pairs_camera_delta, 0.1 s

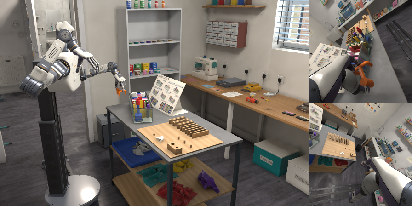R -383 -185 1599, 1 95 33, 100 0 -1, 96, tips 15 -12 123, 21 106 124, 4 106 125, -13 107 122, -28 104 102. L -301 -115 2448, 1 95 33, -74 -21 64, 48, tips 15 -3 125, 15 -87 125, 7 -45 63, -10 -43 56, -22 -42 50. Base. Camera 869, -1 -95 -33

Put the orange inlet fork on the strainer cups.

R: position x=+0 y=+0 z=+0 thumb thumb_x=+0 thumb_y=+0 thumb_z=+0 | L: position x=+9 y=-27 z=+34 rotation rx=+0.1 ry=+9.0 rz=+3.1 grip=-15 thumb thumb_x=+1 thumb_y=-28 thumb_z=-2 index index_x=+2 index_y=+27 index_z=-3 middle middle_x=+0 middle_y=+0 middle_z=+0 ring ring_x=+0 ring_y=+0 ring_z=+0 little little_x=+0 little_y=+0 little_z=+0 | base forward=+0 left=+0 turn_left=+0.0
